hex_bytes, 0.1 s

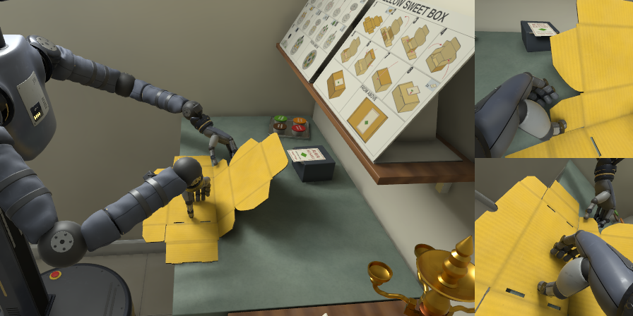R -105 699 841, 8 100 1, -2 -1 100, 55, tips 18 11 125, 21 82 126, 4 82 125, -12 82 122, -27 84 109. L -21 684 1067, 8 72 -69, -99 0 -11, 40, tips 15 -19 124, 21 -75 125, 4 -74 126, -13 -75 122, -28 -77 109. Base. Camera 717, 2 53 85, 100 -4 0

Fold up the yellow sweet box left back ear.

8008008008008008007037E98007F980080080080080080080080080080080080080080080080080080093A800800800800800800800800800800800800800800800800800800
